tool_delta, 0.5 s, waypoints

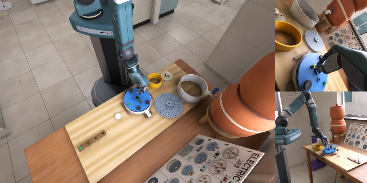R 27 647 400, -12 98 -16, 80 0 -60, 0, tips 15 39 124, 17 51 125, 7 44 68. Base. Camera 748, 1 86 52, 100 -2 0

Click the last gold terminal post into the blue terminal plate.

R458496447502502511509t501490500i499514501m500500505 B500500500
